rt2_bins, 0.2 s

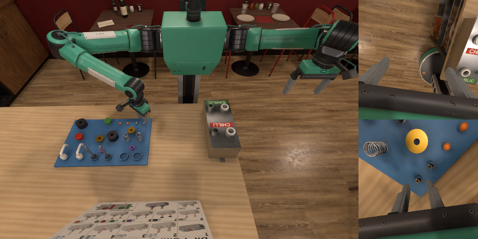R 433 -268 63, 0 -1 -100, -65 -76 1, 33. L 501 400 317, 0 0 -100, 0 -100 0, 110. Base. Camera 987 -63 758, -62 -1 -79, -1 100 -1

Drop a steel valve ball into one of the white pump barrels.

0 128 128 122 128 128 128 180 128 128 128 128 128 128 0 128 128 128
